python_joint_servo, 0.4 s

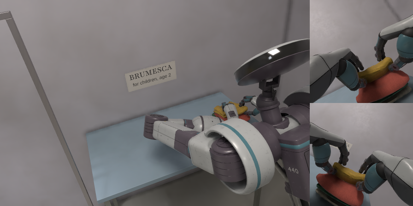R joints 97 89 -111 134 -58 -49 134, 592 -333 116, 75 21 -63, 64 3 77, 33, tips 22 32 153, 30 85 154, 6 85 154. L joints 104 13 -113 120 -22 -93 111, 612 -226 114, 70 -33 -64, -63 14 -76, 33, tips 22 -31 153, 30 -84 154, 6 -85 154. Torso joints 421. Base. Camera -385 609 1030, 80 -30 -53, -42 -90 -13
right.servo_j([1.684, 1.556, -1.931, 2.337, -1.013, -0.847, 2.346])
right.gripper.move(0.033)
right.move_thumb(0.022, 0.032, 0.153)
right.move_index(0.030, 0.085, 0.154)
right.move_middle(0.006, 0.085, 0.154)
left.servo_j([1.821, 0.220, -1.975, 2.093, -0.388, -1.615, 1.945])
left.gripper.move(0.033)
left.move_thumb(0.022, -0.031, 0.153)
left.move_index(0.030, -0.084, 0.154)
left.move_middle(0.006, -0.085, 0.154)
torso.move(0.421)
base.move(0.000, 0.000, 0.000)

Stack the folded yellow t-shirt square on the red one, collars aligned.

right.servo_j([1.686, 1.556, -1.927, 2.340, -1.006, -0.846, 2.341])
right.gripper.move(0.032)
right.move_thumb(0.021, 0.032, 0.154)
right.move_index(0.030, 0.084, 0.155)
right.move_middle(0.006, 0.084, 0.154)
left.servo_j([1.822, 0.219, -1.972, 2.093, -0.386, -1.613, 1.943])
left.gripper.move(0.031)
left.move_thumb(0.022, -0.035, 0.153)
left.move_index(0.030, -0.085, 0.154)
